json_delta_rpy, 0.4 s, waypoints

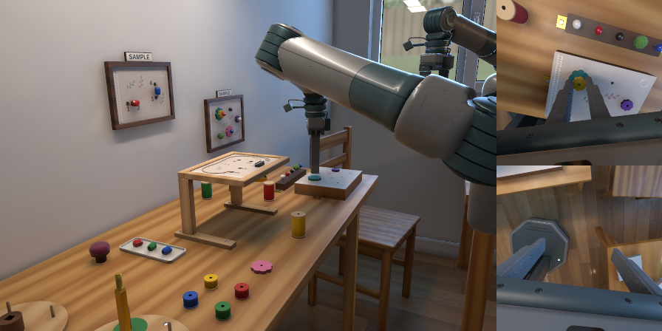R 363 -341 246, 0 0 -100, 0 -100 0, 128. L 607 -76 73, 0 0 -100, 63 -78 0, 25. Base. Camera -62 858 380, 70 -67 -25, -70 -72 -3

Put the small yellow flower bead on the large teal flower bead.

{"right": {"position": {"x": 0.0, "y": 0.2, "z": 0.0}, "rotation": {"roll": -0.1, "pitch": -0.1, "yaw": 0.0}}, "left": {"position": {"x": -0.5, "y": 0.6, "z": -14.6}, "rotation": {"roll": 0.4, "pitch": -0.3, "yaw": 0.0}, "grip": 0.11}, "base": {"forward": -0.2, "left": 0.1, "turn_left": 0.0}}
